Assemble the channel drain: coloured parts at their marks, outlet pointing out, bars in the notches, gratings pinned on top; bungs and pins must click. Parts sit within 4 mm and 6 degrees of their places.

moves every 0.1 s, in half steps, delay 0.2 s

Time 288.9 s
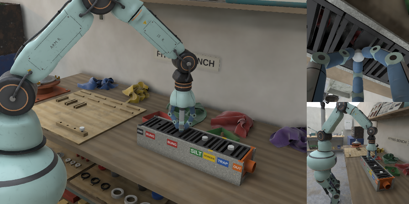C522 R528624505502600501580499440014t500485646i514508646m488507646e460509489

hold
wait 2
R500506500t500507497i490494495m510495496
Rt500501500i499500500m501500500
R500504500t500498500i502501500m498501500
R500502500t500496500i503502500m497502500
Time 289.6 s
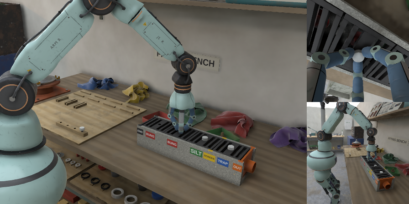C522 R528625505502600501580499440015t500485646i515508646m487507646e460509489

Ri503502500m497502500
R500500500t500497500i502501500
R500496500t500499500i502501500m497502500
R500494500
R502490501t500499500m498501500
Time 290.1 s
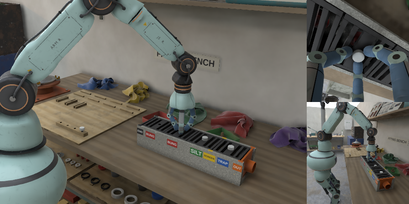C522 R528624505502600501580499440024t500480646i518510646m484510646e460509489

R501488503499500502500m498501501
R501486503t500498500
R502486501501500503500
R502490501
R500496500499500502500
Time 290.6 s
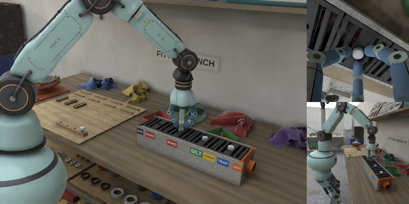C522 R529621506501600501580500440027t500478646i519510646m482511646e459508489

hold
hold
Rt500504500i496498500m504497500
hold
Rt500504500m504497500
Rt500504500i496498500m505498500
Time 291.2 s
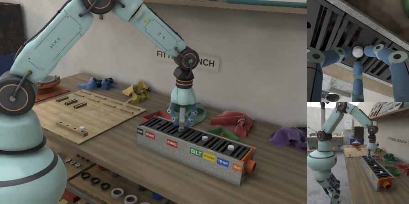C522 R529621506500600500580500440022t500481646i516509646m484509647e459508489

Rt500504500m505498500
Rt500504501i496498501m505498500
Rt500504500i496498500m505497499
Rt500505500i496498500m505497500
Rt500505500i495497500m504497500
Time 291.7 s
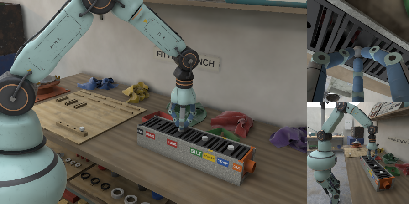C522 R529621506500600500580500440009t500487647i511507647m491506647e459508489

Rt500505500i496497500m504497500
Rt500505500i495497500
Rt500505497i493496496m507496496
Rt500505498i494497497m507496497
R500504500i494497497
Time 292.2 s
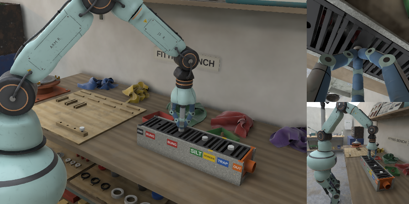C522 R529621506500600500580500440000t500492647i507504647m494504647e459508489

R499506502i494497497
R499510502
R501516503
R502522501m506496497
R500526500
R500524500m506497497
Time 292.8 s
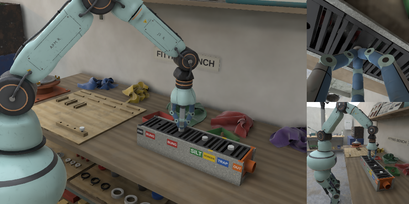C522 R529622506500600500580500440000t500492647i507503647m495503647e460509490

R500528500t500507496i491496495m509495495
hold
R500528500
hold
hold
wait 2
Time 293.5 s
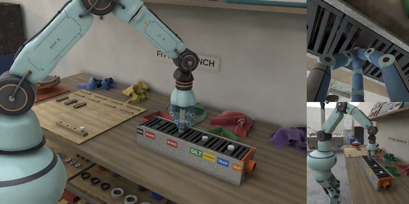C522 R529622506501600500580500440000t500492647i507503646m495502646e460509490

R497518501
R497506501t500504498i495498497m504498497
R490482502t500494499i504503499m495503499
R479460505t500487500i511507500m487508500
R456456511t500486500i512508500m486508500
R433472517m489506501
R409490523
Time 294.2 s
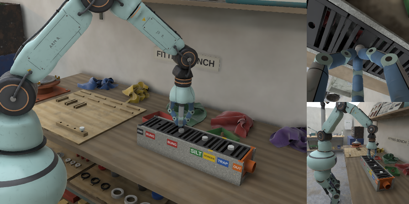C522 R526617507500600500580500440015t500483646i513507646m488507646e454504489

R395504529t500499500
R388508530
R385510531
R385512531
R385512531
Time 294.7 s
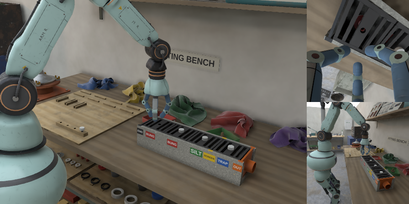C522 R496616515501600500580500440030t500477647i520512646m480511646e436494490

R385510531
R386510529
R388510530
R388510530
R385510531
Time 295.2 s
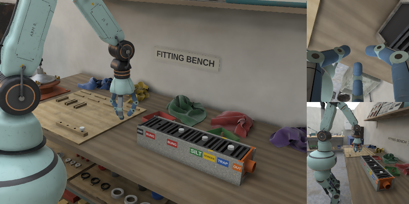C522 R464619524501600500580499440030t500477647i520512646m480511646e421488490

R388510530
R395516529
R408524527
R436538519
R465548511
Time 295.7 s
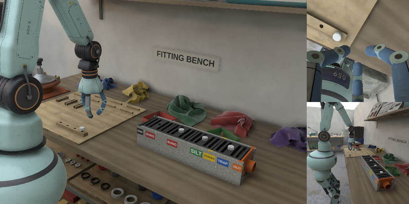C522 R437622531501600500580499440030t500477647i520512646m480511646e412486491

R485542508
R496526503
R500512500
hold
hold
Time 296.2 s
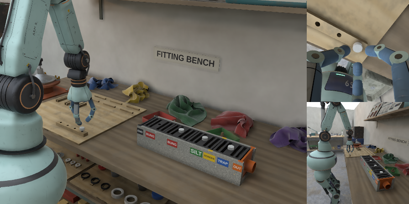C522 R430631533500600500580500440030t500477647i520512646m480511646e415490500

R500508500
R498516499
R498524499
R498530499
R500528500
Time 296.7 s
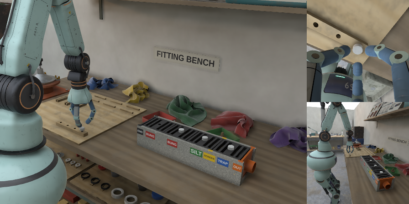C522 R430634533500600500580500440030t500477647i520512646m480511646e417491503

R500518500
R500508500
hold
hold
Rt500505500i497498500m504498500
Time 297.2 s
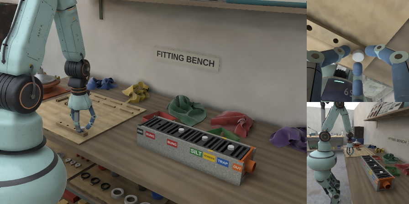C522 R429639533500600500580500440030t500477647i520512646m480511646e419494507

hold
Rt500505500i497498500m504498500
Rt500505500i497498500m504498500
Rt500505500i497498500m504498500
Rt500505500i497498500m504498500
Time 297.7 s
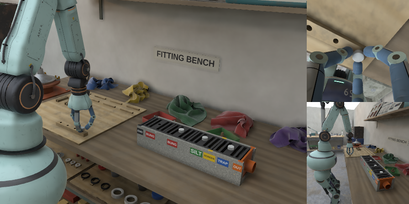C522 R429639533500600500580500440019t500484647i516509646m485509647e419494507

Rt500501499i499499499m502499499
Rt500506497i492495496m509495495
Rt500512493i484491491m516490490
Rt500516491i480489488m520488487
R500498500t500515492m519489488
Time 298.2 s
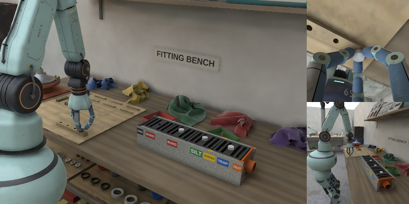C522 R429639533500600500580500440014t500486646i514508646m487507646e419494507

R500490500
R502478501
R507460499
R518444496
R545434491
